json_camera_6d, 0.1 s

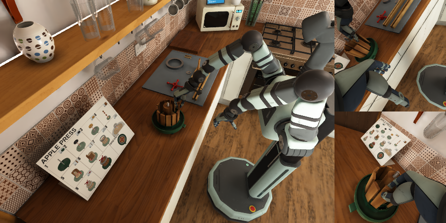R 65 -33 1073, -4 85 52, -100 -4 -1, 1, tips 14 28 104, 14 47 106, 5 38 53, -9 36 47. L 309 72 974, 39 70 60, 70 20 -68, 81, tips 13 10 103, 18 -89 104, 3 -89 105, -11 -90 102. Base. Camera 941, -1 -66 -75
{"right": {"position": [0.065, -0.033, 1.073], "rotation": [-0.010, 0.520, -0.854, -0.999, -0.043, -0.015], "gripper": 0.001, "thumb": [0.014, 0.028, 0.104], "index": [0.014, 0.047, 0.106], "middle": [0.005, 0.038, 0.053], "ring": [-0.009, 0.036, 0.047]}, "left": {"position": [0.309, 0.072, 0.974], "rotation": [0.597, -0.689, 0.410, 0.702, 0.201, -0.683], "gripper": 0.081, "thumb": [0.013, 0.010, 0.103], "index": [0.018, -0.089, 0.104], "middle": [0.003, -0.089, 0.105], "ring": [-0.011, -0.090, 0.102]}, "base": [0.000, 0.000, 0.000]}

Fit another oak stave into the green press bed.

{"right": {"position": [0.065, -0.029, 1.078], "rotation": [-0.019, 0.522, -0.853, -0.999, -0.049, -0.008], "gripper": 0.000, "thumb": [0.014, 0.036, 0.102], "index": [0.015, 0.039, 0.102], "middle": [0.005, 0.038, 0.053], "ring": [-0.009, 0.036, 0.047]}, "left": {"position": [0.309, 0.072, 0.974], "rotation": [0.597, -0.689, 0.411, 0.702, 0.201, -0.683], "gripper": 0.081, "thumb": [0.013, 0.010, 0.103], "index": [0.018, -0.089, 0.104], "middle": [0.003, -0.089, 0.105], "ring": [-0.011, -0.090, 0.102]}, "base": [0.000, 0.000, 0.000]}
